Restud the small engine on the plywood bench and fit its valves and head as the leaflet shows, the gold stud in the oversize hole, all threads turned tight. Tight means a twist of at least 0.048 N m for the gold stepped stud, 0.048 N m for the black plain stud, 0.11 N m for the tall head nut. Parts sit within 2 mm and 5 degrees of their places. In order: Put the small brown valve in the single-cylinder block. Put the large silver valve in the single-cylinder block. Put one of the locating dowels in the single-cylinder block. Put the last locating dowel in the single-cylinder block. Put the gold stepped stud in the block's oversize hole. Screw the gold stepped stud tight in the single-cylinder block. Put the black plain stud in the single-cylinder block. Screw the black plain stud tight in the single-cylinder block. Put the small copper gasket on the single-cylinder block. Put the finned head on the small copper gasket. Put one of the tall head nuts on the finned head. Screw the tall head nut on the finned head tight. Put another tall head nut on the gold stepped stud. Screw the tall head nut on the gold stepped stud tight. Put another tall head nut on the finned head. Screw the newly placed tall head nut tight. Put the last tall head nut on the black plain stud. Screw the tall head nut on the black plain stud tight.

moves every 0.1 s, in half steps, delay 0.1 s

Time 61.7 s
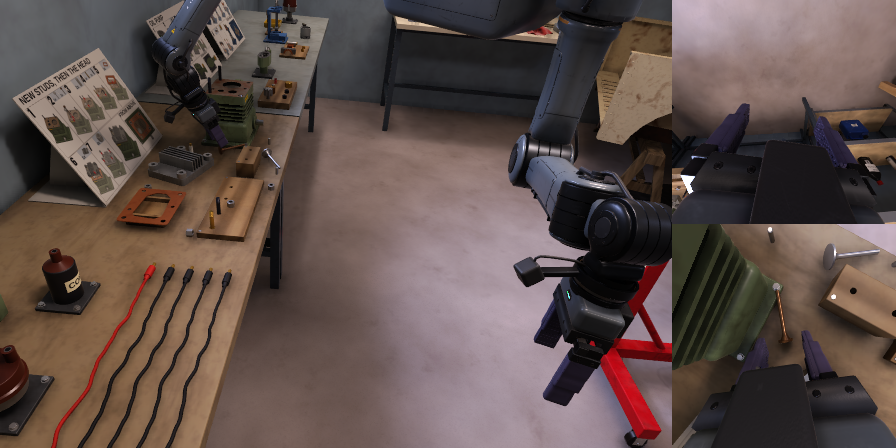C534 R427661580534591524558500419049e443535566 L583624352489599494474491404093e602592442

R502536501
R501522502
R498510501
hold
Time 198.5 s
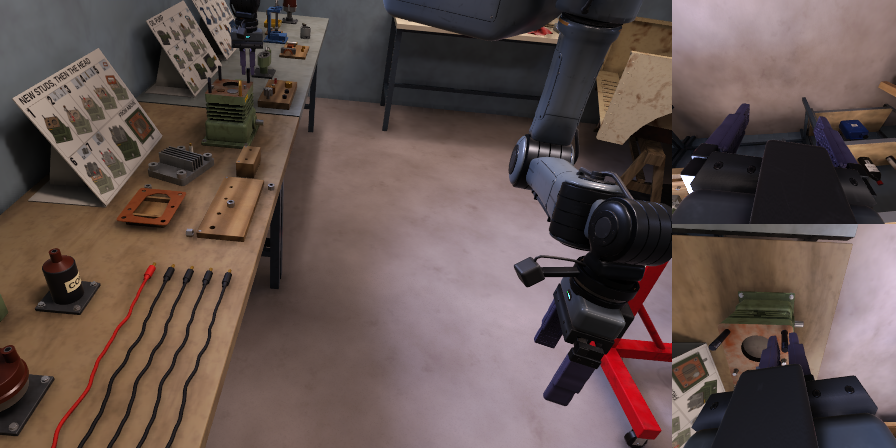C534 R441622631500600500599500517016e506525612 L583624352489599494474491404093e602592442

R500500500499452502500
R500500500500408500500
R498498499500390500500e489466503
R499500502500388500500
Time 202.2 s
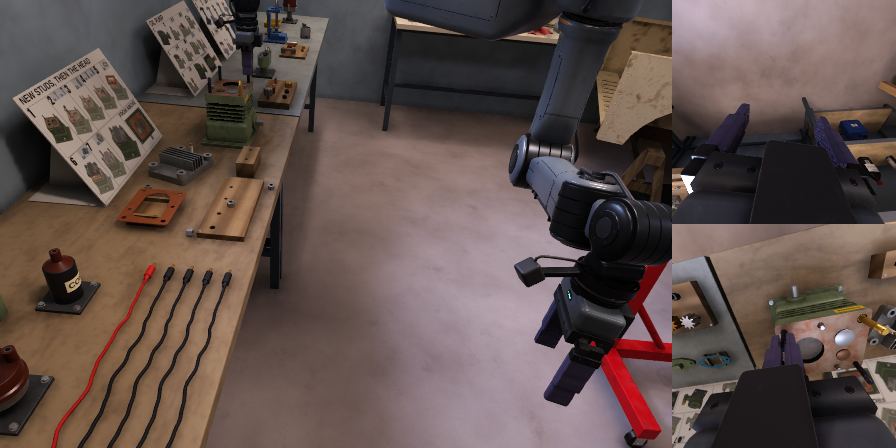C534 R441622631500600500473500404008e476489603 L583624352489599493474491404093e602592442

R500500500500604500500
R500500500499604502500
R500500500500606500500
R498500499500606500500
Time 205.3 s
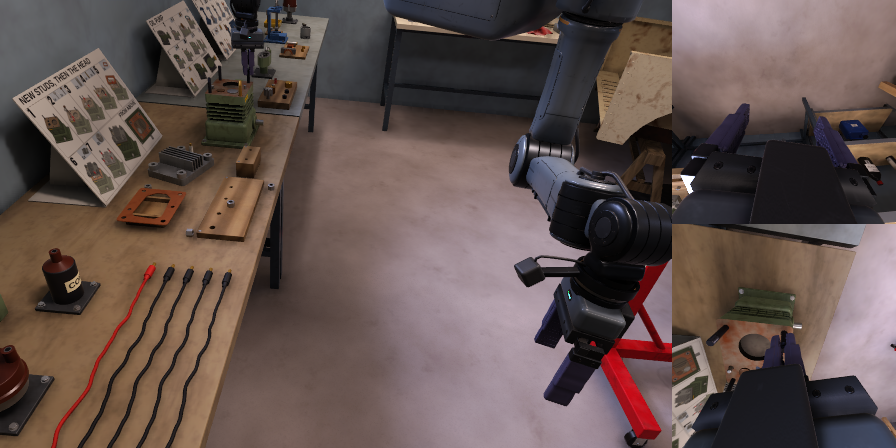C534 R441622631500600500597500526010e506525612 L583624352489599494474491404093e602592442

hold
hold
hold
hold
R500490500500490500500
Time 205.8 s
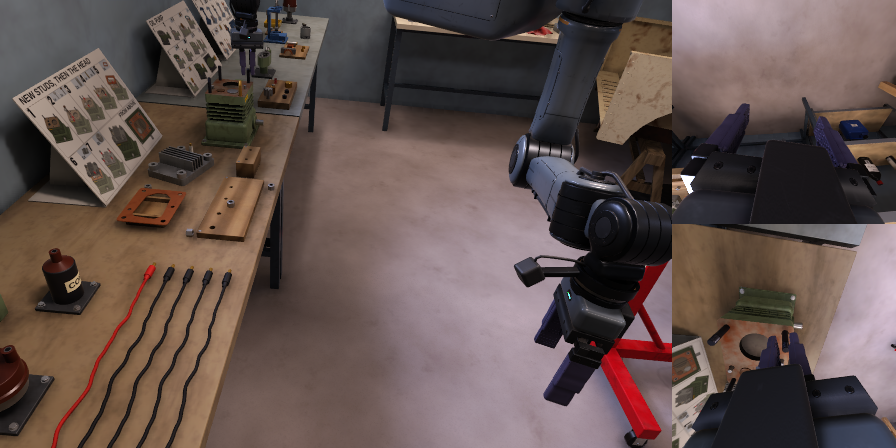C534 R441622631500600500597500526017e505525612 L583624352489599493474491404093e602592442

R500480500500480500500
R500468500501472502500e502460509
R497458497501462502500e506444508
R490448491507458504500
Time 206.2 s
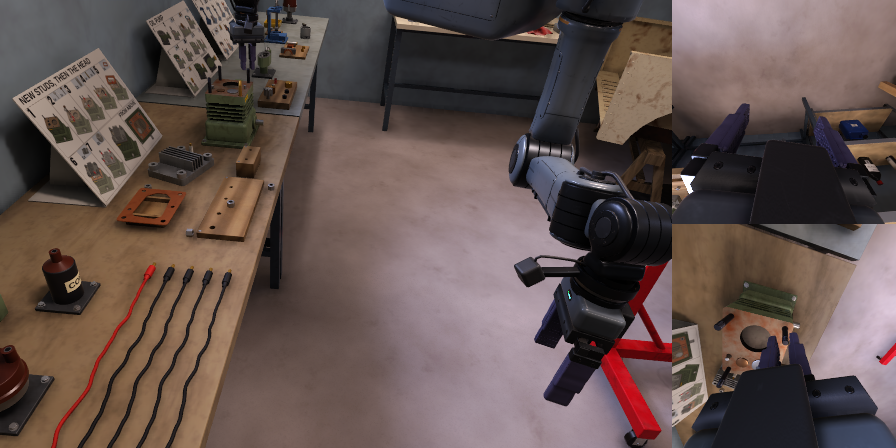C534 R441615631499600501589500546017e506517613 L583624352489599494474491404093e602592442

R480440480514460508500
R472440466523464514500
R462444449528468520511
R455456428529468522500
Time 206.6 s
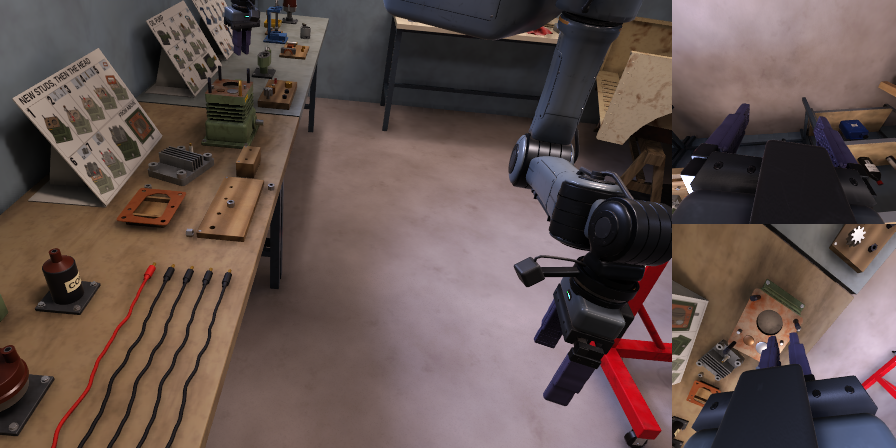C534 R435602623486598516572499570017e513509614 L583624352489599494474491404093e602592442

R452470415527468522500e504498499
R453486403520468518500e485508500
R457500396513470512500e463508500
R461510390506470508500e450510495
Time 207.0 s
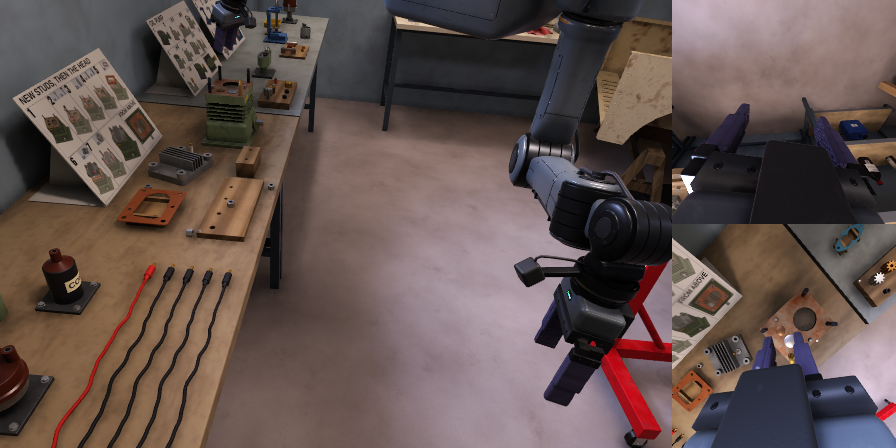C534 R425598602468591526553494584028e509509614 L583624352489599493474491404093e602592442

R463518389501470502500e438512494
R467524390500472500500e428514489
R467530390498474499500e423514486
R469536390496474499500e421516479
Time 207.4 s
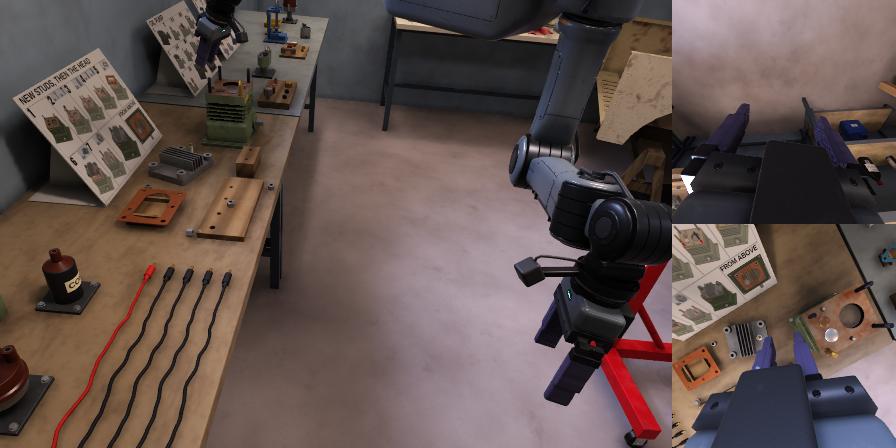C534 R417604577462591519534494594028e493512611 L582624352489599493474491404093e602592442

R471538393496476499500
R472544393496478499500
R474548396496478499500
R475552398495482497500
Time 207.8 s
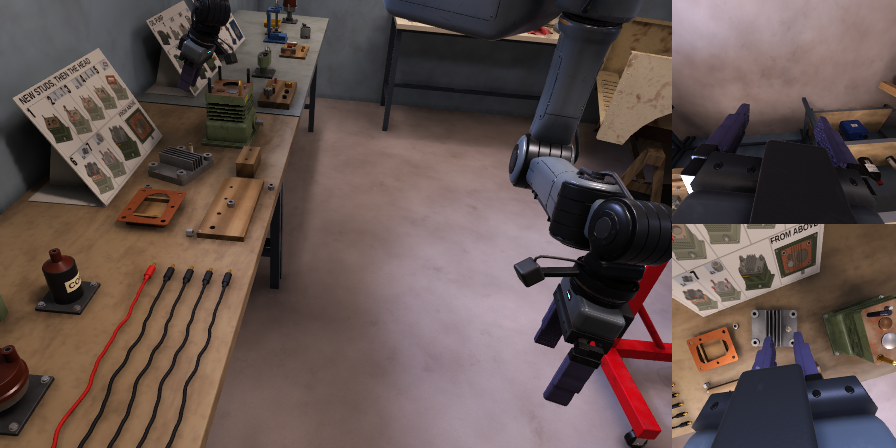C534 R410614553460591510516497599028e472513603 L582624352489599493474491404093e602592442

R477554401494484490500
R480558404493488481500
R483566407492492475500
R487572410493494471500e410512387 Le500500500
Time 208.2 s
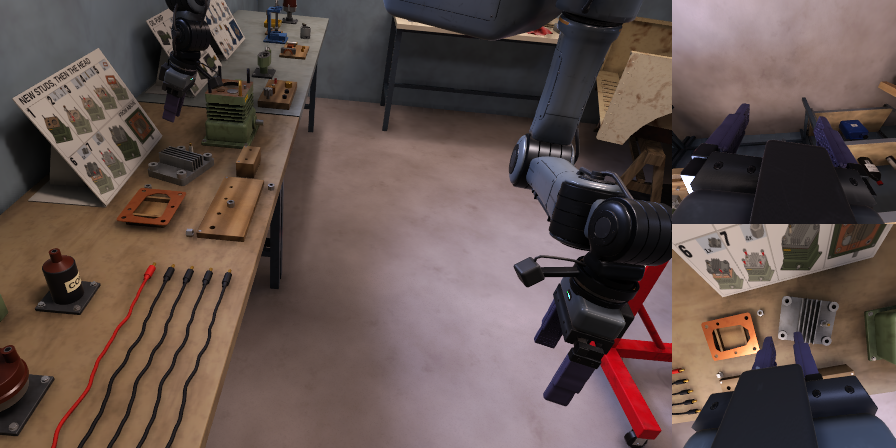C534 R406627531472596502507500600028e448512583 L582624352489599493474491404093e602592442

R490576414496496470500e427528385
R497580427498498468500e446546391
R493574440499500473500
R496568462501500482500
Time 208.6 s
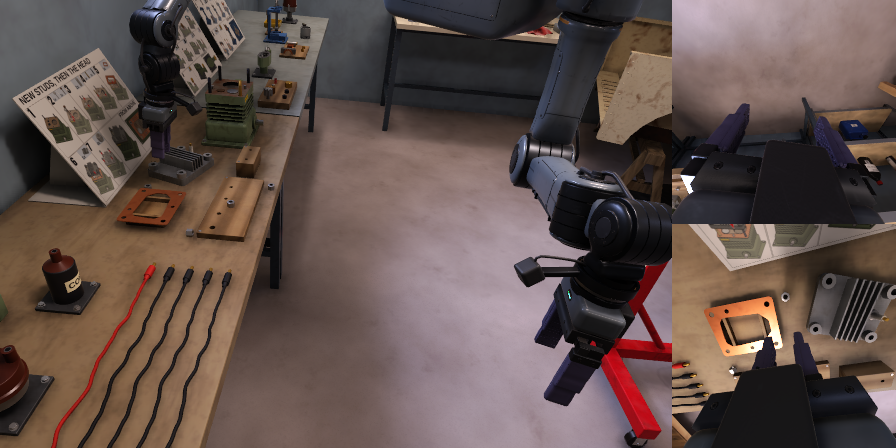C534 R404645515495600500506501600028e436521558 L582624352489599493474491404093e602592442

R496554474501500490500
R499536489500500494500
R499522498
R498510499
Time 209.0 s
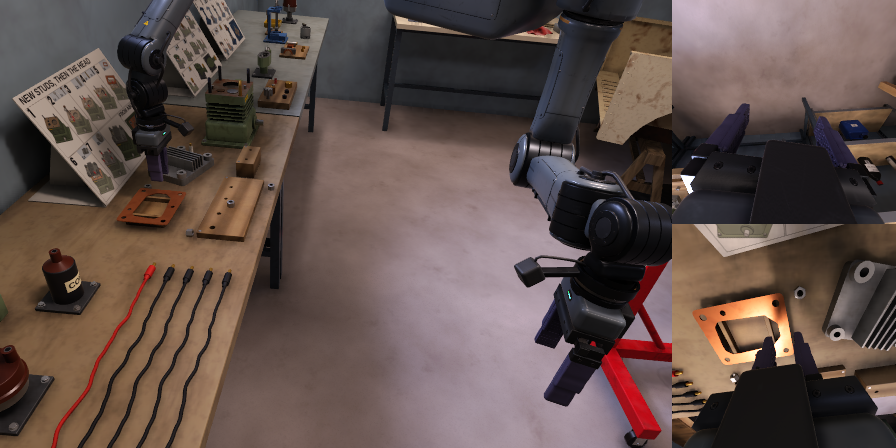C534 R404654511500600500505500600028e434528549 L583624352489599493474491404093e602592442

R500502500
hold
hold
R500512500
R500526500
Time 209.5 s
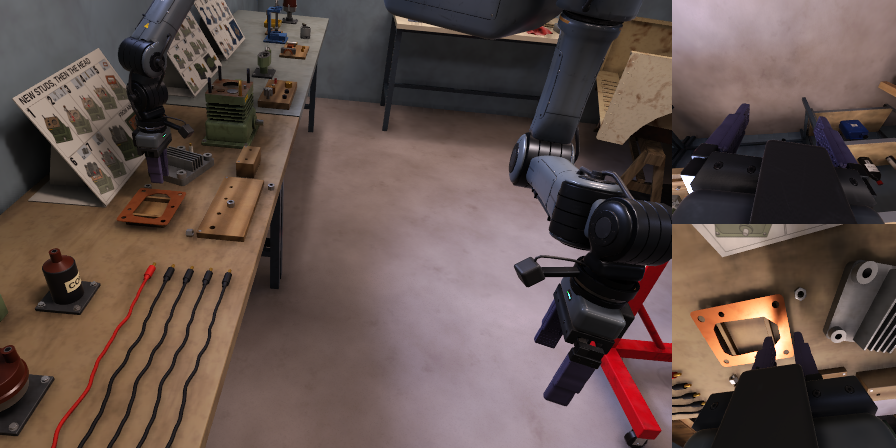C534 R403655511500600500505500600028e434528548 L583624352489599494474491404093e602592442

R501536498
R501540498
R500532500
R499518502
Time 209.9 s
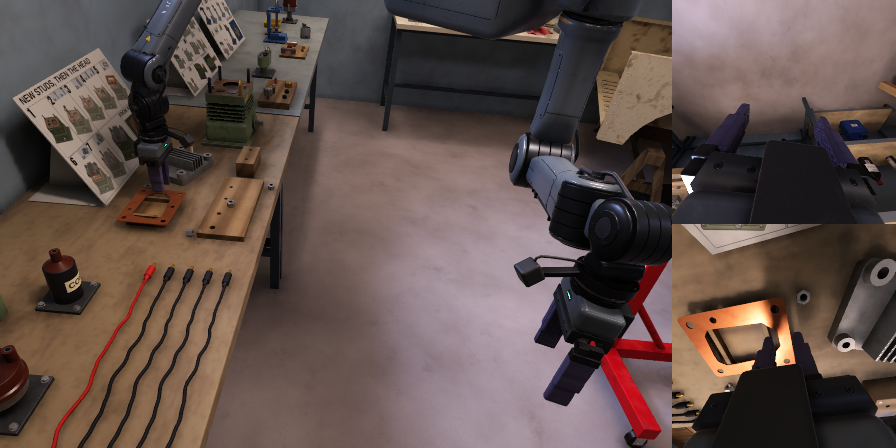C534 R404663511500600500505500600028e435534544 L583624352489599493474491404093e602592442

R500508500
R500502500
hold
R500500500502500501472
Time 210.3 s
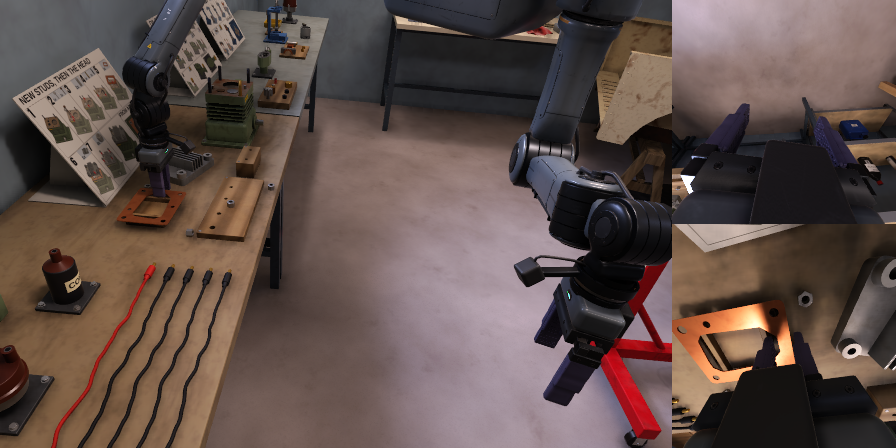C534 R404664511500600500505500600028e435535544 L583624352489599493474491404093e602592442

hold
R500500500500500500500
hold
hold
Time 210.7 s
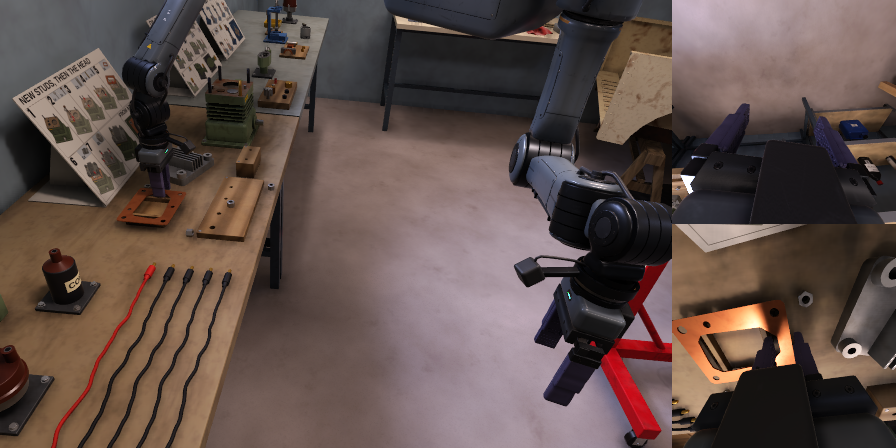C534 R404664511500600500505500600019e435535543 L583624352489599493474491404093e602592442

hold
hold
hold
R499490502
R501480504
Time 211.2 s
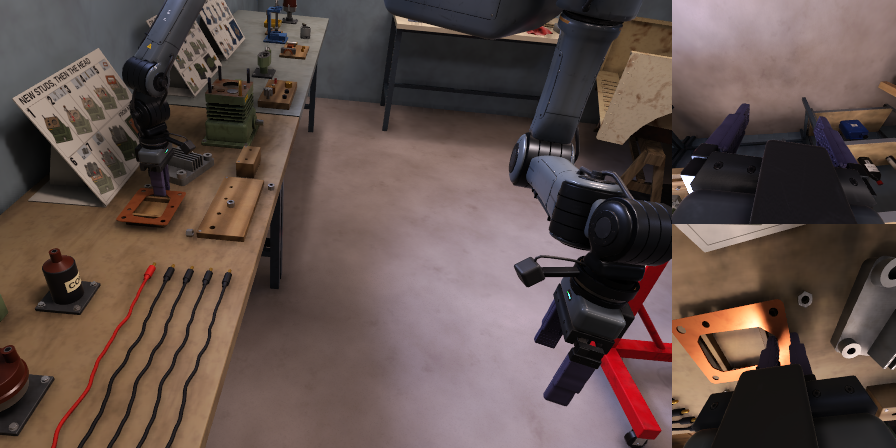C534 R404664511500600501505499600018e435534544 L583624352489599493474491404093e602592442

R501464511
R505450522
R510440540
R513436553
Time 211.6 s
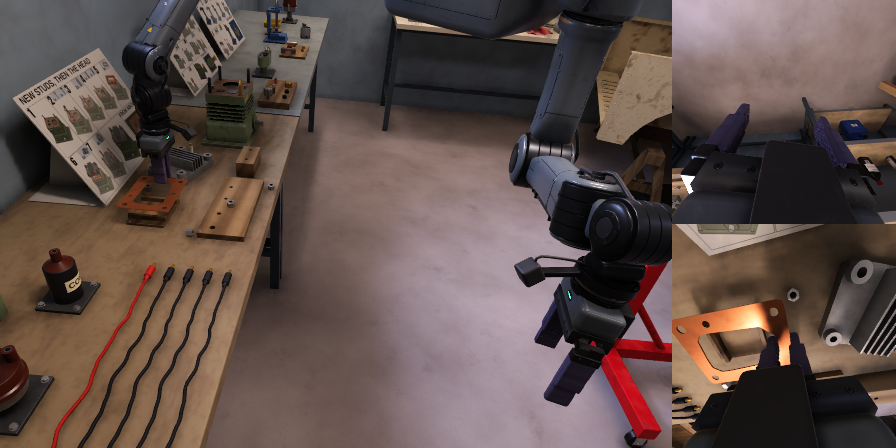C534 R405653517500600501505499600018e436527554 L583624352489599494474491404093e602592442

R516436564
R516440571
R517444575
R518448579
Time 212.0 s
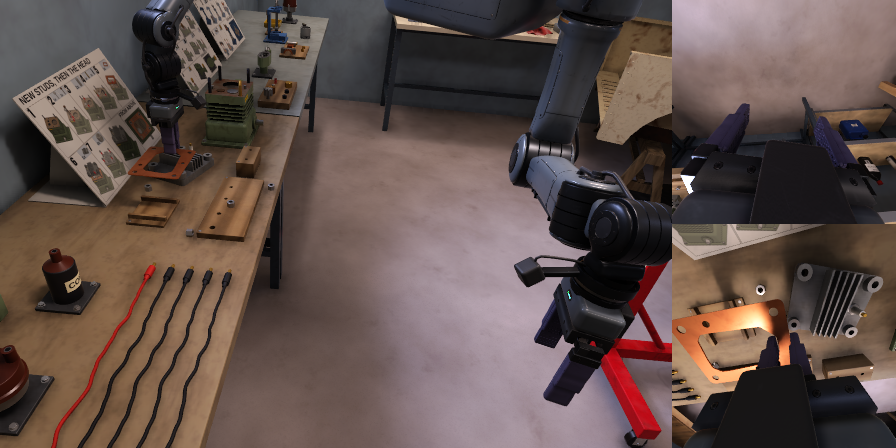C534 R409640532500600501505499600018e442517573 L583624352489599494474491404093e602592442

R520450582
R520452582
R519456584e559474565
R519458584e562482562
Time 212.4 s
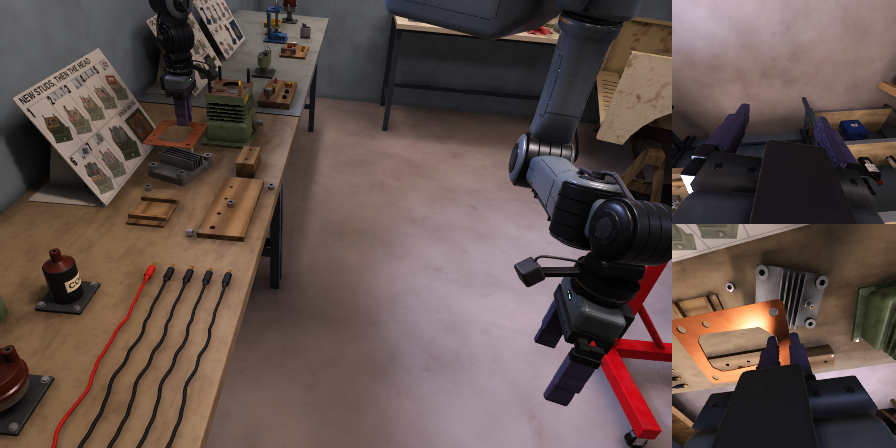C534 R413629551500600500505500600018e454510589 L583624352489599494474491404093e602592442

R521460586
R518462588
R518464590
R520466590
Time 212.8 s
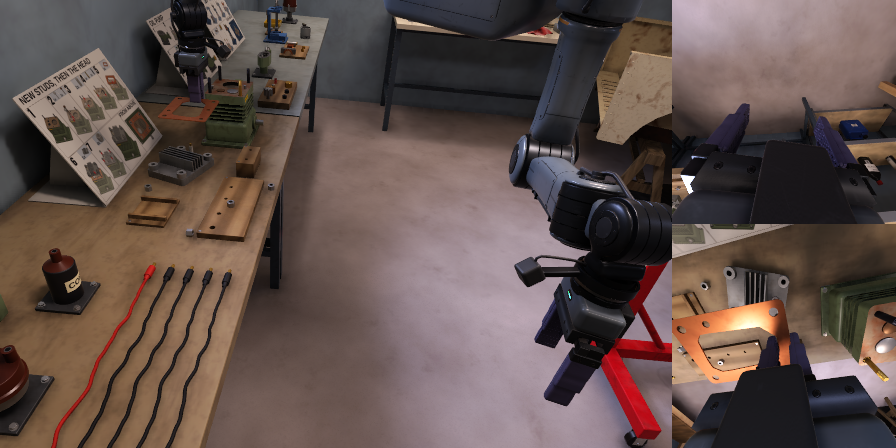C534 R418620571500600500505500600018e468505600 L583624352489599494474491404093e602592442

R520468590
R518470590e556482529
R518470590
R520472590
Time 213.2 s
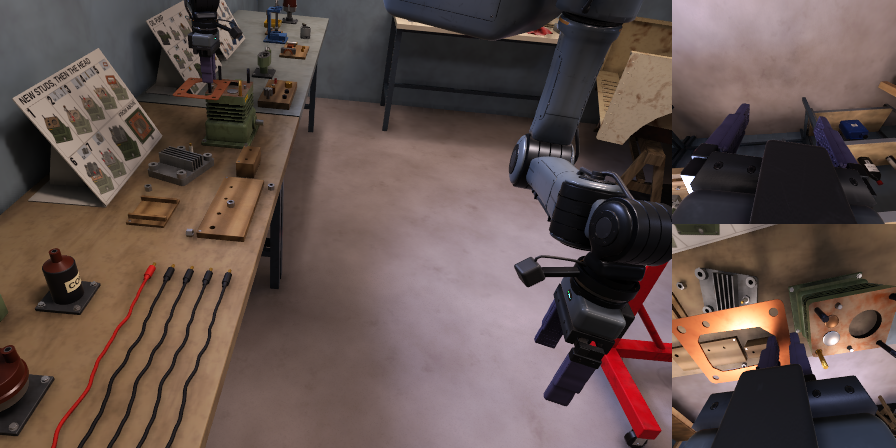C534 R422614591500600500505500600018e480500607 L583624352489599494474491404093e602592442

R519476592
R519478594
R519482594
R517488593
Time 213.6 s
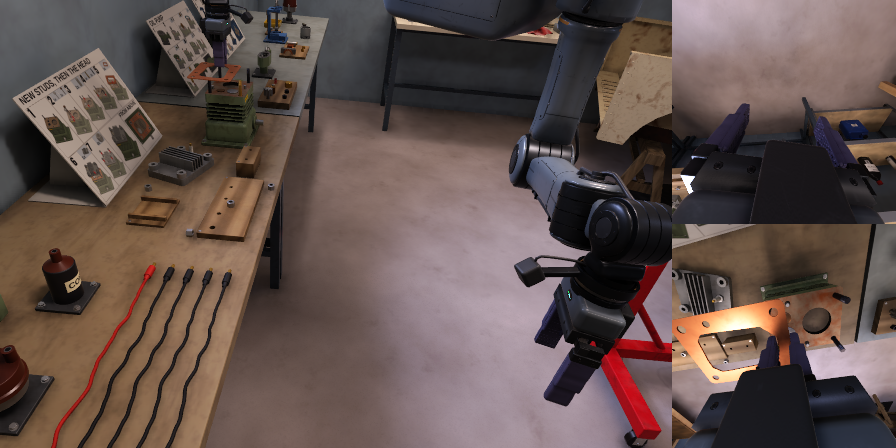C534 R426609612500600500505500600018e487496609 L583624352489599494474491404093e602592442

R516498589
R514510580
R510520563
R505526543
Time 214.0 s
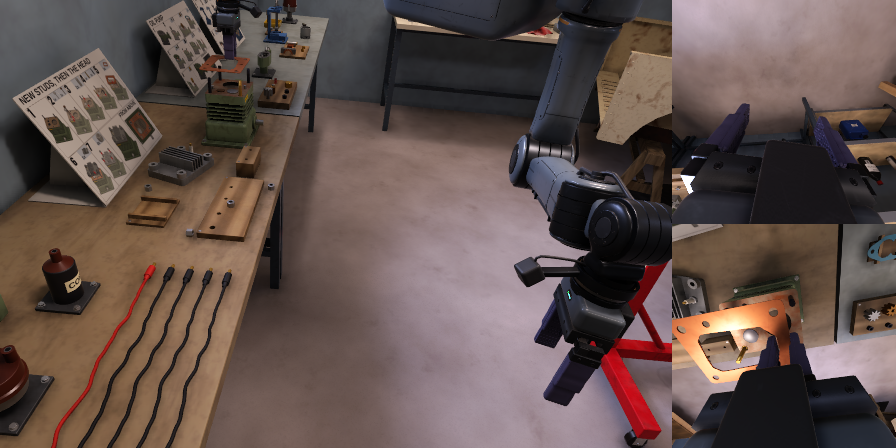C534 R429611629500600500505500600018e487497609 L583624352489599494474491404093e602592442

R502526523e494522500
R502520509
R501510502
hold
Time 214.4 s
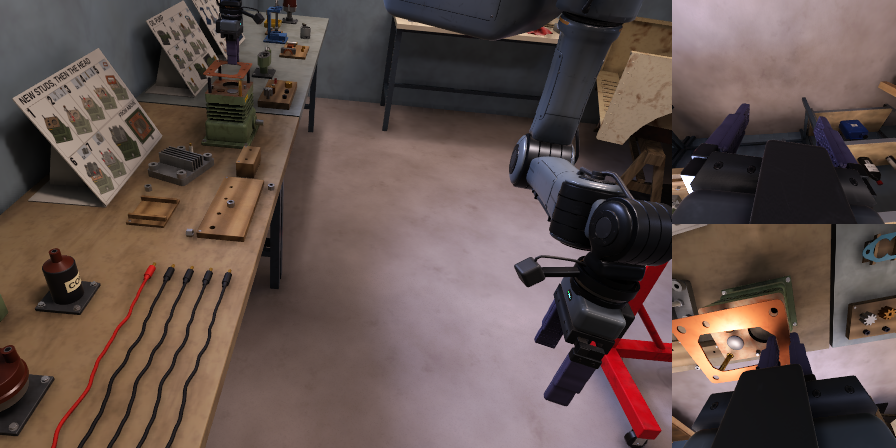C534 R430615633500600501505499600018e485500609 L583624352489599493474491404093e602592442

hold
hold
R500504500
R500508500
R500510500
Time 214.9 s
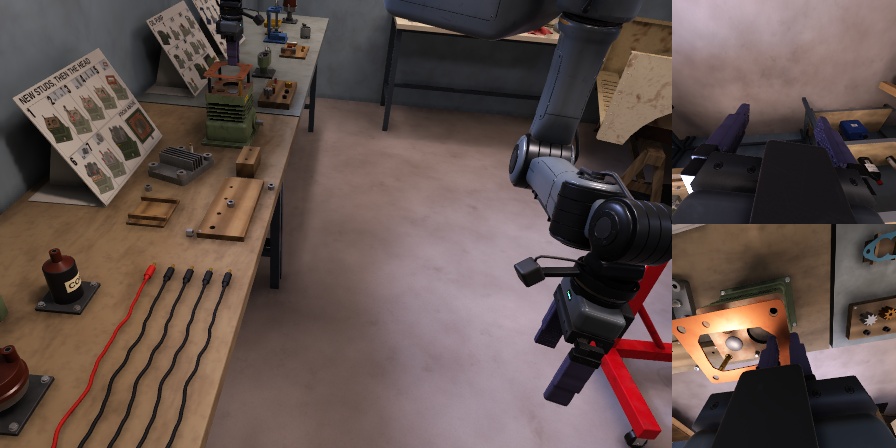C534 R430617633500600501505499600018e485501609 L583624352489599493474491404093e602592442

R500510500
R500508500
R501508498
R500510500
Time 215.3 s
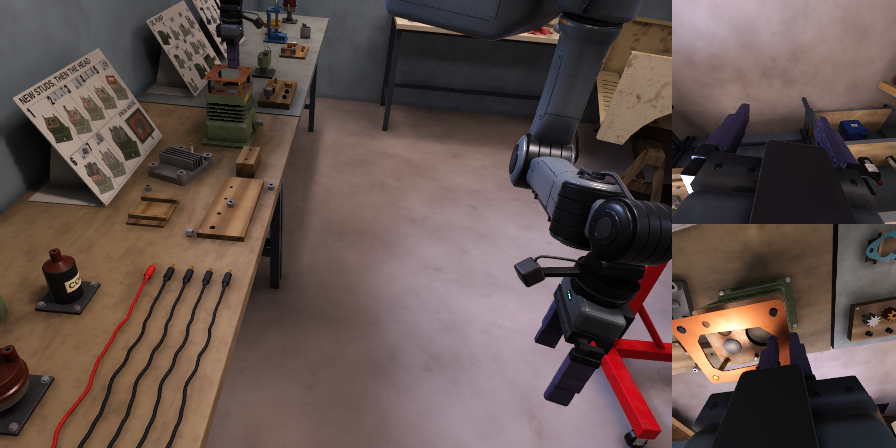C534 R430619633500600501505499600018e484502609 L583624352489599493474491404093e602592442

R500510500
R500510500
R500510500
R500510500
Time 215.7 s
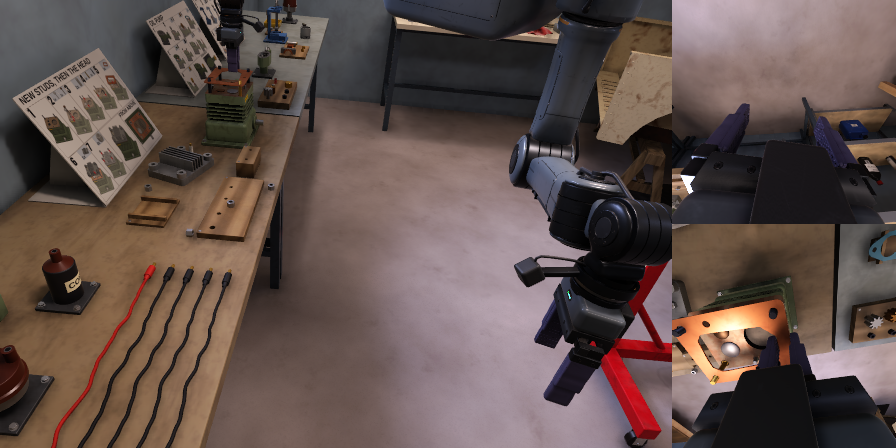C534 R430621633500600501505499600018e483503608 L583624352489599493474491404093e602592442

R500508500
R500508500
R500510500
R498510499
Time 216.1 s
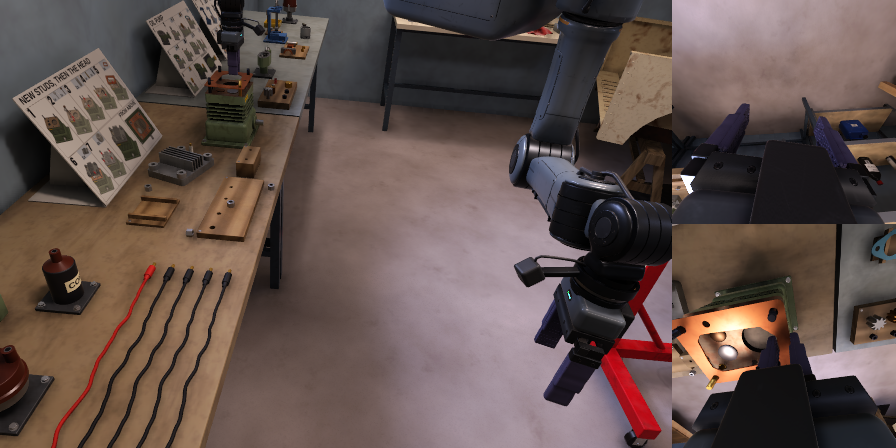C534 R430624633500600501505499600018e482505608 L583624352489599493474491404093e602592442

R500510500
R500510500
R500510500
R500508500
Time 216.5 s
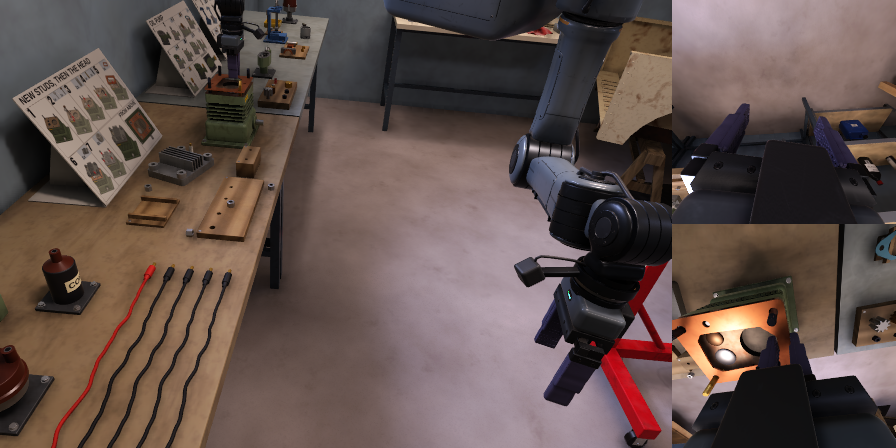C534 R430626633500600501505499600018e481506608 L583624352489599493474491404093e602592442

R500508500
R500510500
R500510500
R498506499
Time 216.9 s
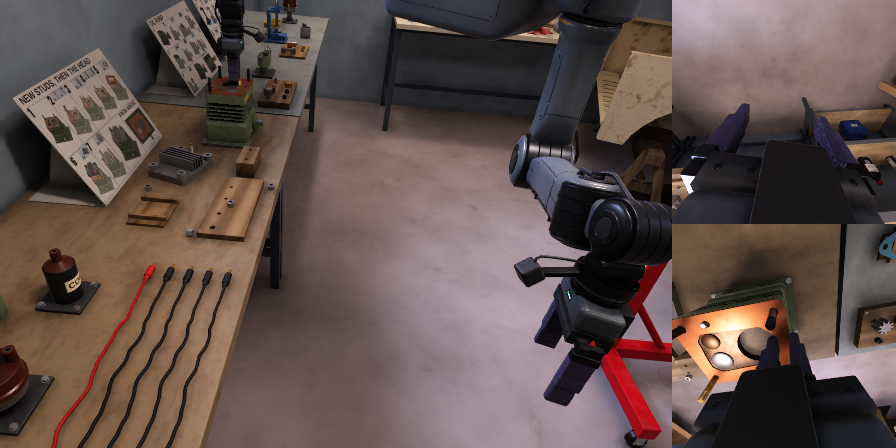C534 R430629633500600501505499600018e480508607 L583624352489599493474491404093e602592442

R500502500498502499500
hold
R500500500500500500500
hold
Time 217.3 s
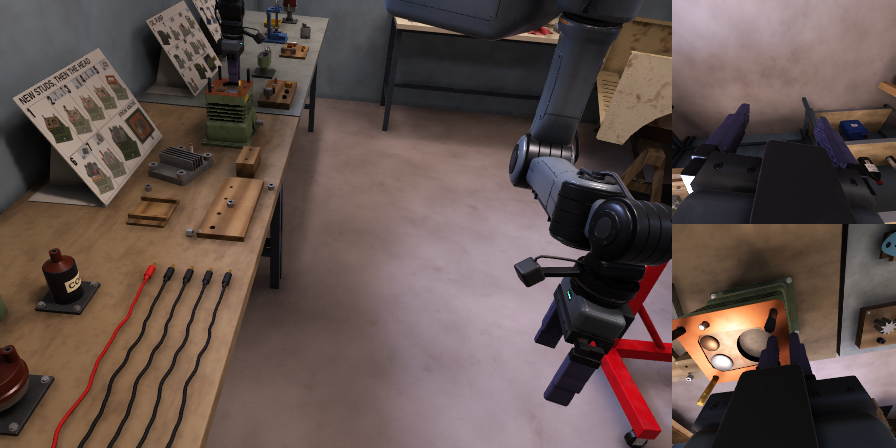C534 R430629633500600500506500600018e480508607 L583624352489599493474491404093e602592442

R500500500500500500510
R500500500500500500508
hold
hold
hold
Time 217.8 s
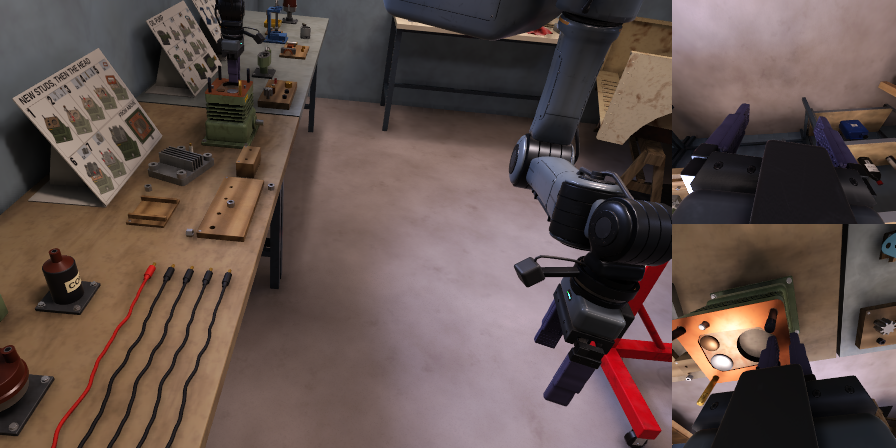C534 R430629633500600500506500600026e480508607 L583624352489599493474491404093e602592442

hold
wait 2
R500494500
R500484500
R499472498503496503500
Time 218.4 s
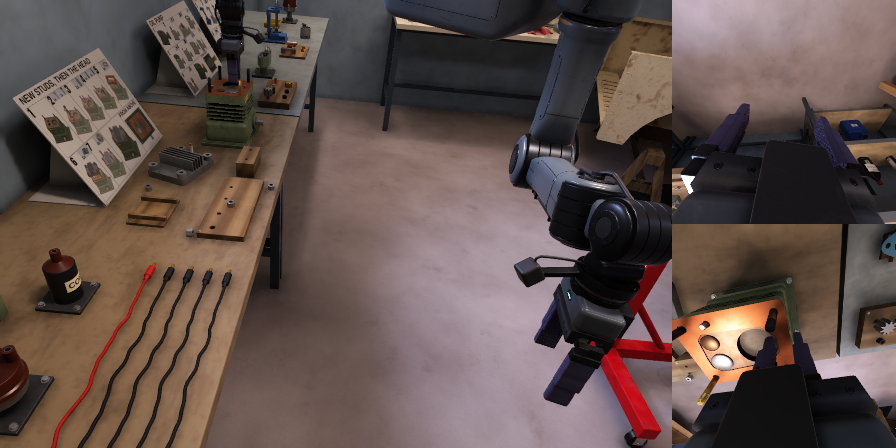C534 R430628632500600500506500600026e481507607 L583624352489599493474491404093e602592442

R498464493507488506500
R496456482514478510500
R493452473519470513540
R489454462526458517540
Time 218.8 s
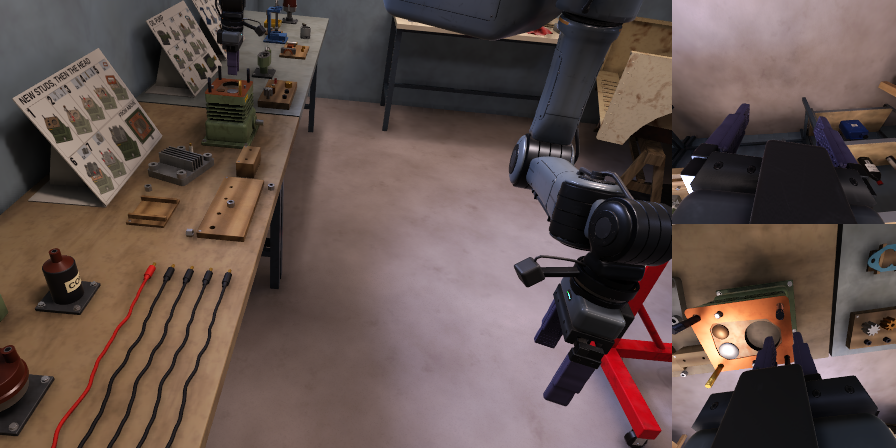C534 R429619630493599508494492599026e489498610 L583624352489599494474491404093e602592442

R486458451532450519540
R483470440533444515540
R479482430530438510536e501478496
R476494417528432503500e485490494
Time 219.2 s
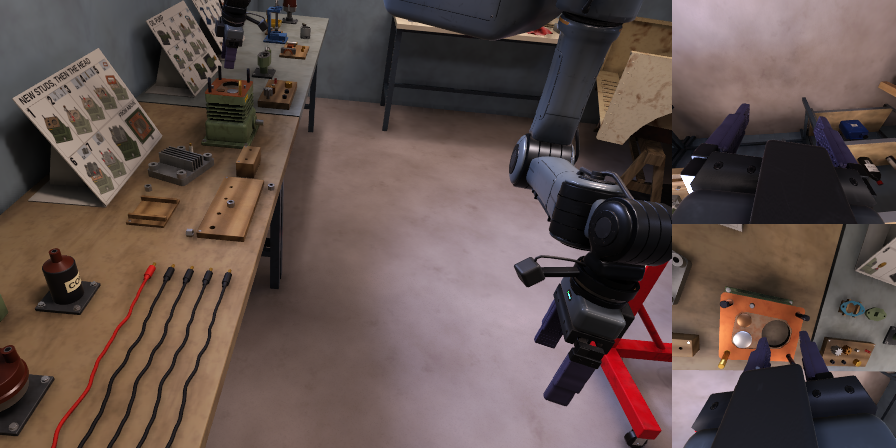C534 R426611618475594525458466584058e493490610 L583624352489599493474491404093e602592442

R479502409528430497500
R476512403527426493500
R475520400525424490500
R475528400524422488500
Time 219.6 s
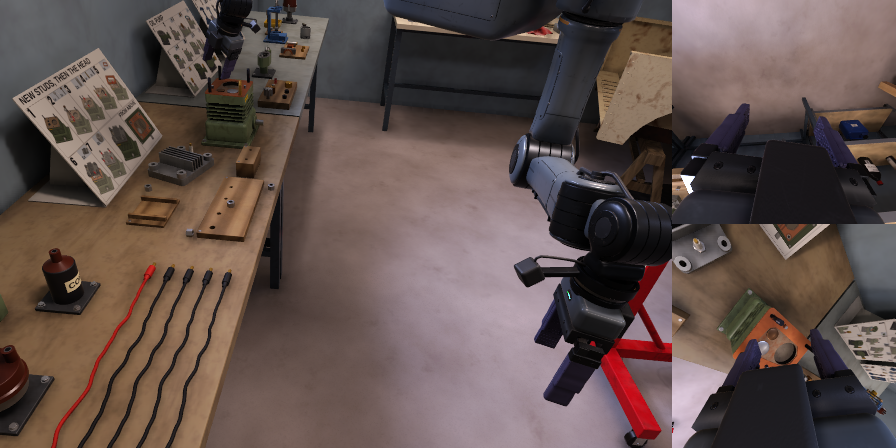C534 R420612597462589526420455540072e482490606 L583624352489599493474491404093e602592442

R475534400524422486500
R474540402526422488500e432538469
R471544405528422489500e438544469
R472548412528424489500
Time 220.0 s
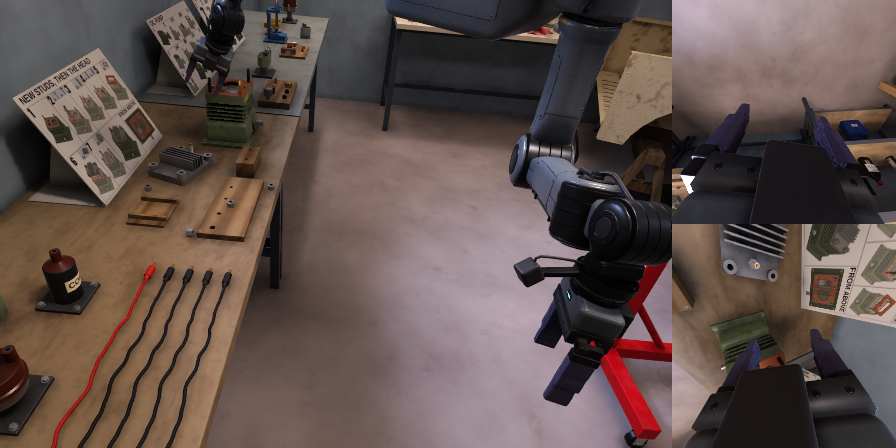C534 R415621575457588519410461478072e467498599 L582624352489599493474491404093e602592442

R471554414528424487500
R472560426529426483500
R471562437529430483500
R474560456527442484500
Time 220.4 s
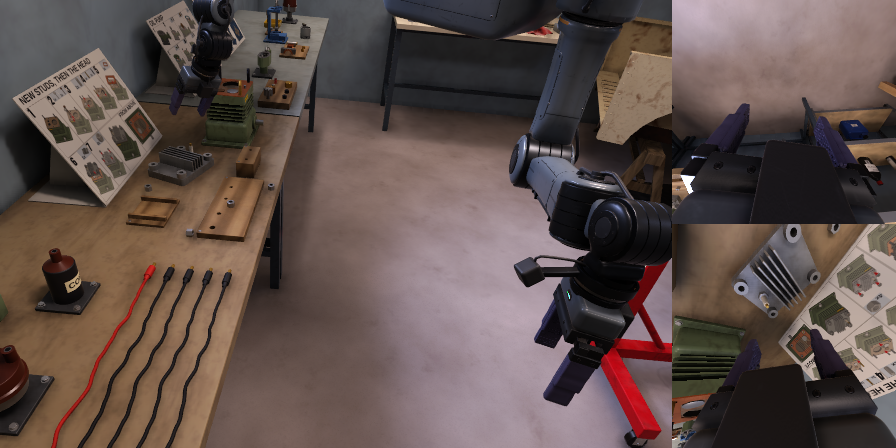C534 R408633557458590514436482425072e453510588 L583624352489599493474491404093e602592442

R479554470522456487500
R487542486515470491500
R493528496509484496500
R496514499
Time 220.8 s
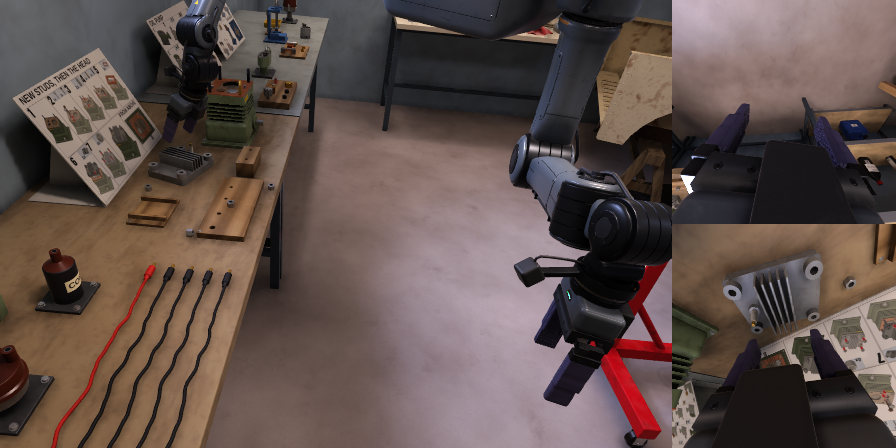C534 R404644552461591515461499408072e447518581 L583624352489599493474491404093e602592442

hold
hold
hold
R499510502500500500483
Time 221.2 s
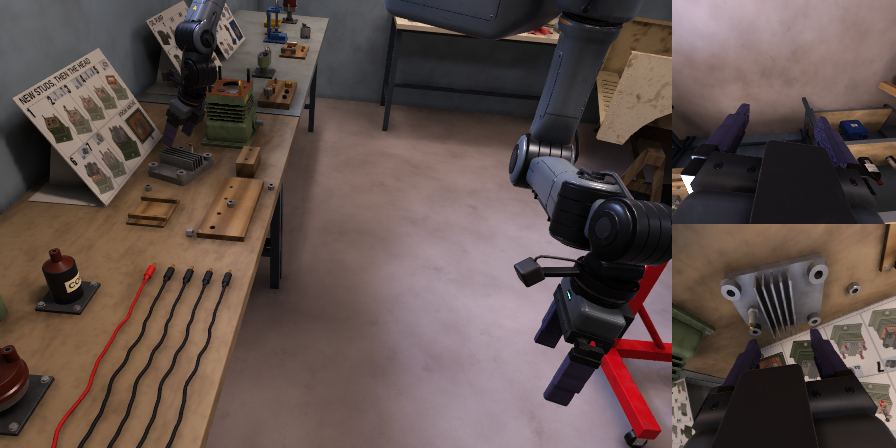C534 R404645551461591516462500407072e447518580 L583624352489599494474491404093e602592442

R499524502
R502538501
R502548499
R500548500
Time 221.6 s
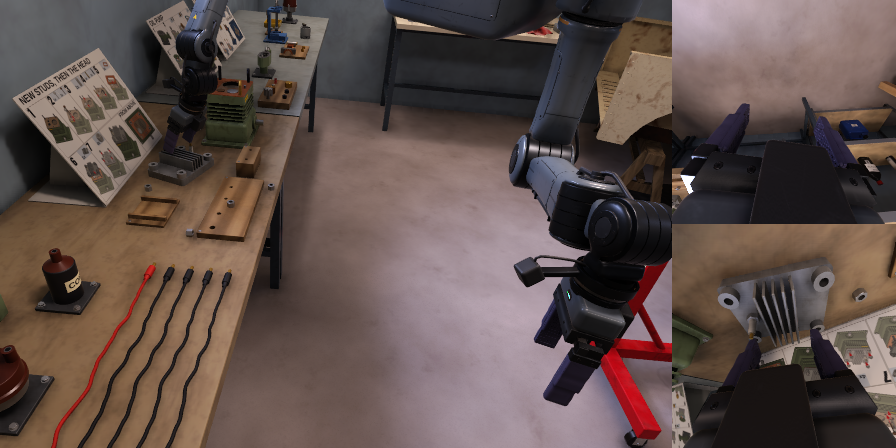C534 R404653552462591517462501407071e445523576 L583624352489599493474491404093e602592442

R500500500500500500510
R501504504500500500500
R499500496498500501506
hold
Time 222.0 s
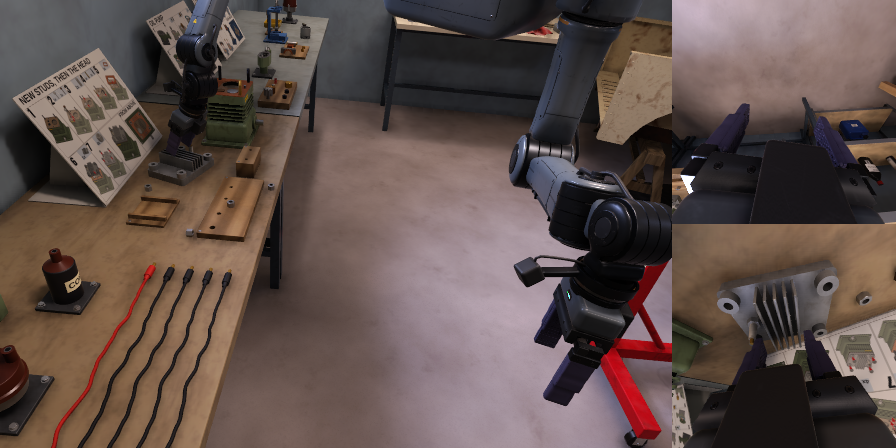C534 R404653552461591516462500408055e445523576 L583624352489599493474491404093e602592442

R500500500
hold
hold
hold
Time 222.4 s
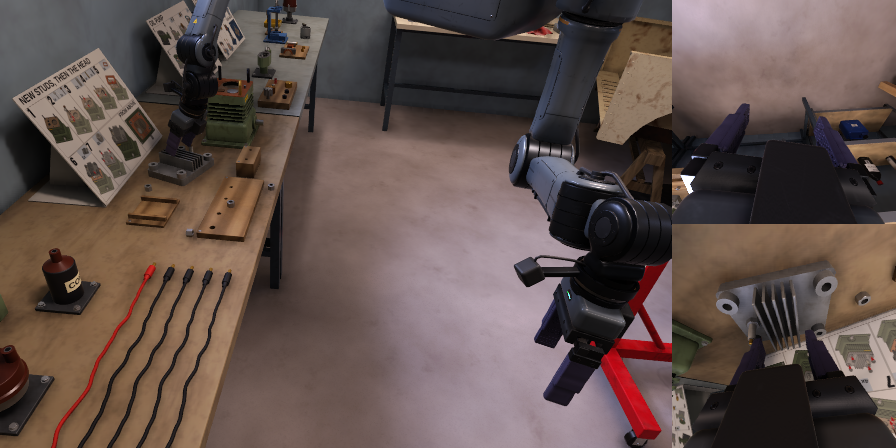C534 R404653551461591516462500408071e445523576 L583624352489599493474491404093e602592442

R499506502501500498460
R499514502500498500460
R501520498500498500460
R500524500500500500460
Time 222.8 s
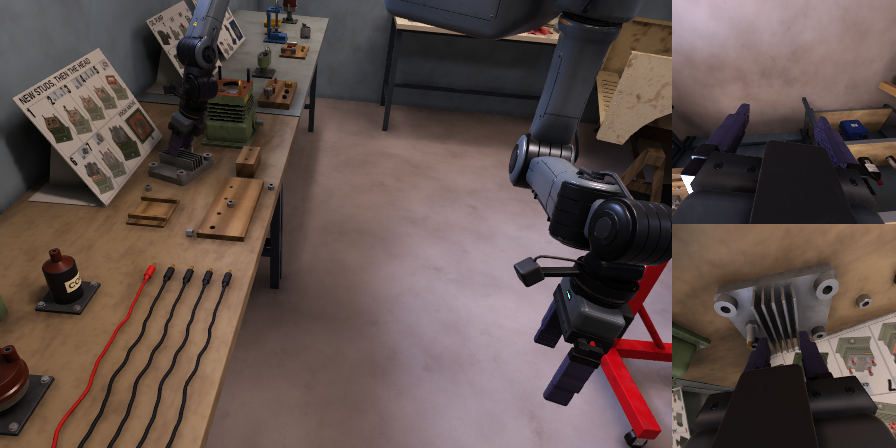C534 R404655551461591516463500407032e445524575 L582624352489599493474491404093e602592442

R499528502500500500468
R499536502
R499542502
R505502497500500500500
